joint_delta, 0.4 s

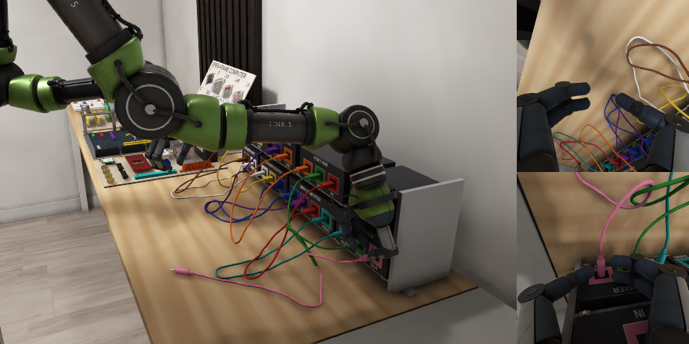R joints 12 24 61 -31 -73 -98, 616 -367 850, 8 15 -99, -7 99 14, 21, tips 0 -20 129, 12 18 131, -12 18 131. L joints -31 -16 115 -34 -77 -118, 384 110 896, 2 -2 -100, 87 49 0, 32, tips 0 25 130, 12 -24 131, -12 -24 131. Torso joints 736. Base. Camera 113 -978 1305, 39 85 -36, 91 -42 0

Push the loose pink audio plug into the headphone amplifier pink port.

R478441665474234714499t500500500i500500500m500500500 L500500500500500500501t500500500i500500500m500500500 B500500500
